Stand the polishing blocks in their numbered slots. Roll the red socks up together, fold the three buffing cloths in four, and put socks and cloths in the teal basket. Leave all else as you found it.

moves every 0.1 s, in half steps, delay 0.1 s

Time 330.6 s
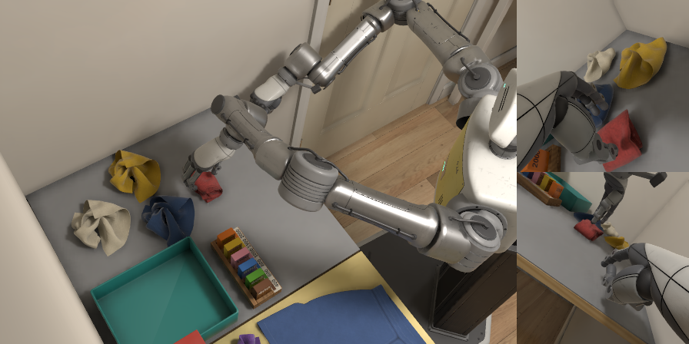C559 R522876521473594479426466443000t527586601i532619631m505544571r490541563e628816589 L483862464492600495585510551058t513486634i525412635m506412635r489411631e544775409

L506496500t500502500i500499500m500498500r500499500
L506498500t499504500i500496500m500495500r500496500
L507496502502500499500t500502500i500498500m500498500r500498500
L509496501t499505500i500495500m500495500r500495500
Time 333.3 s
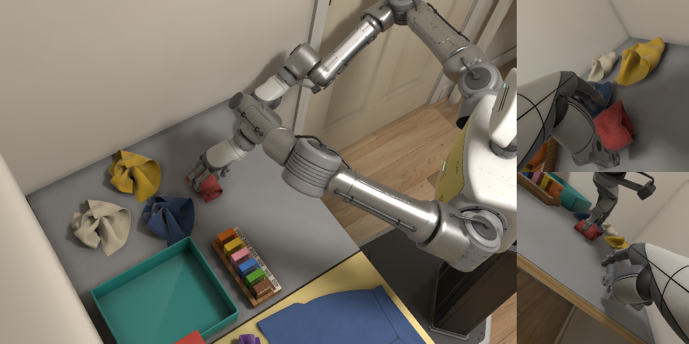C559 R522876521473594479426466443000t527586601i532619631m505544571r490541563e628816589 L488867466478597487583525550076t511494634i525402636m506402635r489401631e546775418

L504512499497500505500t500495500i500502500m500502500r500505500
L504512499497500505500t500498500m500503500r500502500
L504512499497500505500i500501500m500501500r500504500
L502510499497500505500t500495500i500503500m500502500r500505500
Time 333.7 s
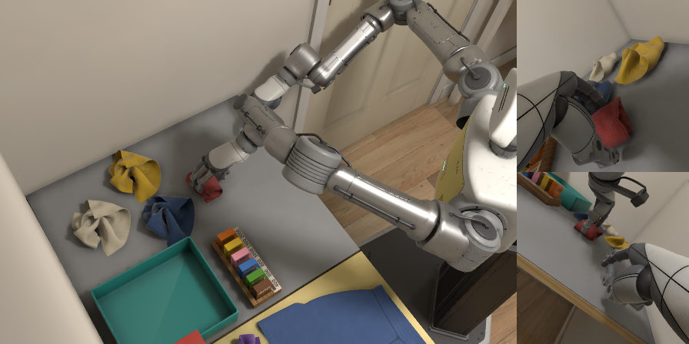C559 R522876521473594479426466443000t527586601i532619631m505544571r490541563e628816589 L488870466475596485582529549070t512491634i524404636m506405635r489405631e546777421

L502510499497500505500t500498500m500503500r500503500
L501506497497500505500t501497500i500504500m500505500r500503500
Lt501497500i500505500m500505500r500504500
L501500496499500503500t501496500m500505500r500504500
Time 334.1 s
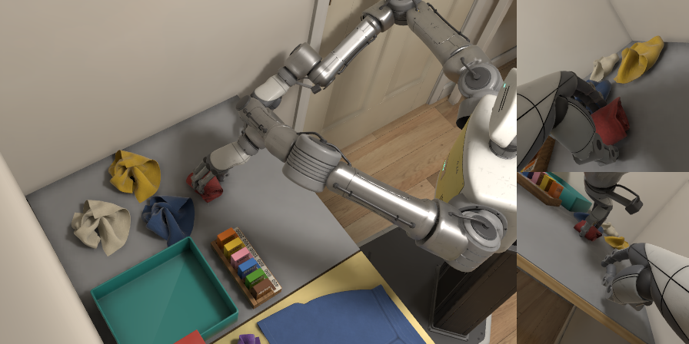C559 R522876521473594479426466443000t527586601i532619631m505544571r490541563e628816589 L488872467471594483581533548064t512488634i524408636m506408635r489409631e547779423

L501500496497500503500t501496500i500505500m500505500r500505500
L501500497497500503500t501496500i500505500m500505500
L501500497497500505500t501496500i500505500m500505500r500504500
Lt501496500i500505500m500505500r500504500
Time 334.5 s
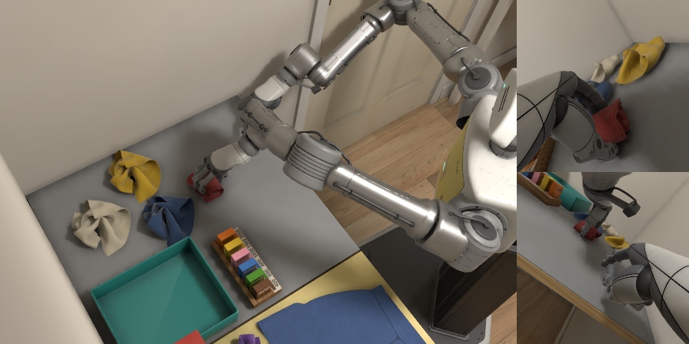C559 R522875521473594479426466443000t527586601i532619631m505544571r490541563e628816589 L488872466470593482580535548053t513483634i524414636m506414635r489415632e547779424

L501500496497500505500t500498500i500502500m500501500r500505500
L499500496497500505500t500495499i500503499m500502499r500505500
L499500498497500505500t500495499i500503499r500505500
L501500497497500505500t500495500i500503500m500502500
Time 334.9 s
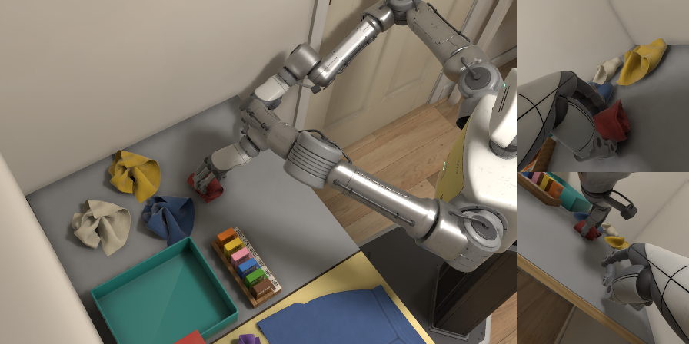C559 R522875521473594479426466443000t527586601i532619631m505544571r490541563e628816589 L487872466467592480579539547046t514480634i524418636m506418635r489420632e547780426

L501500497496500508500t500497500
L501500497496500508500t500497500i500502500m500502500r500501500
L499500498496500508500t500497500i500503500m500503500r500503500
L501500497494500508500t500497500
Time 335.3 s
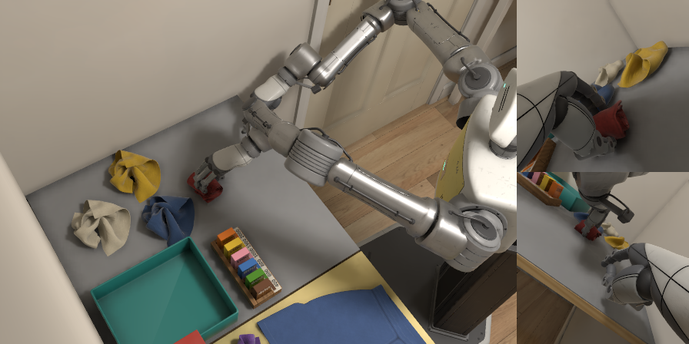C559 R522875521473594479426466443000t527586601i532619631m505544571r490541563e628816589 L487873466462590478577544546038t514475634i524421635m506420635r489424632e548781428

L501500497494500508500t500497500i500503500m500502500r500503500
Lt500497500i500503500m500503500r500502500
L501498496499500503500r500502500
Lt500497500i500503500m500503500r500503500
